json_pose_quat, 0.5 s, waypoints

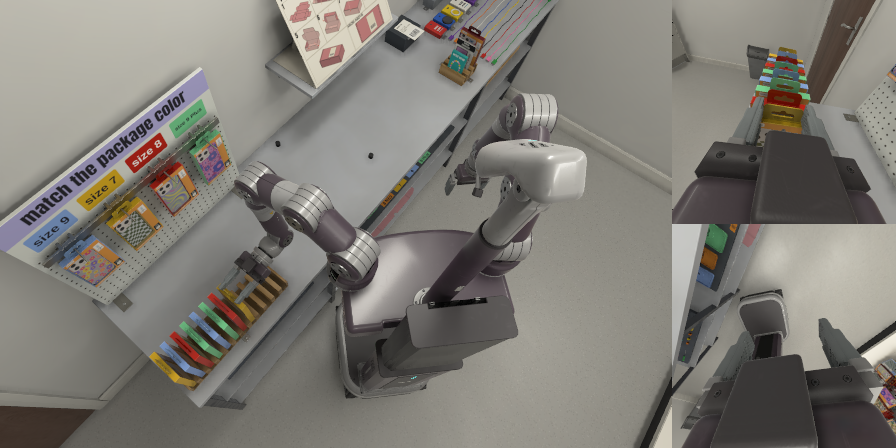R 345 -227 215, 0 0 -100, 0 -100 0, 94. L 74 535 203, -69 70 -19, 71 70 0, 55. Base. Camera -292 293 1435, 41 -7 -91, -11 -99 2
{"right": {"position": [0.345, -0.227, 0.215], "rotation": [0.001, 1.000, 0.000, -0.001], "gripper": 0.094}, "left": {"position": [0.074, 0.535, 0.203], "rotation": [0.588, -0.298, -0.710, -0.248], "gripper": 0.055}, "base": [0.000, 0.000, 0.000]}

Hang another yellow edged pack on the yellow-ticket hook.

{"right": {"position": [0.345, -0.228, 0.215]}, "left": {"position": [0.101, 0.562, 0.297], "rotation": [0.588, -0.297, -0.710, -0.248], "gripper": 0.052}}
